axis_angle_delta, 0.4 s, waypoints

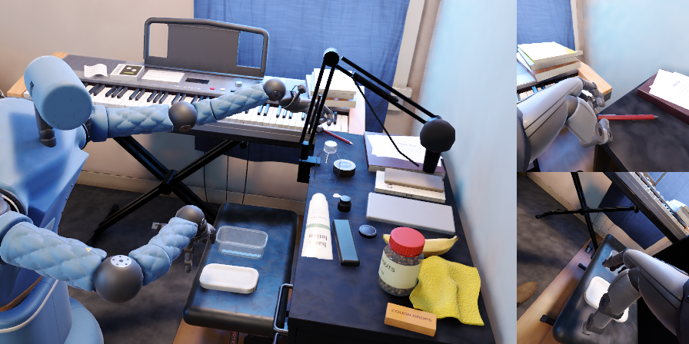R 583 54 593, 0 0 -100, 9 100 0, 96, tips 17 -18 119, 29 108 123, 6 112 122, -19 112 118. L 933 483 811, 59 -31 -75, -49 -87 -3, 12, tips 17 -26 108, 26 -67 109, 6 -44 74, -13 -40 66. Camera 798 -1119 1568, -4 86 -51, 99 8 6

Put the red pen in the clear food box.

right position: 0.0 0.0 0.0; thumb: 0.0 0.0 0.0; index: 0.0 0.3 -0.2; middle: 0.0 0.0 0.0; ring: 0.0 0.0 0.0
left position: 0.2 0.1 -1.3; rotation: 0.52 -0.47 0.71 0.1; gripper: 1.3; thumb: 0.0 0.1 0.0; index: 0.0 0.0 0.0; middle: 0.0 0.0 -0.1; ring: 0.0 0.0 0.0
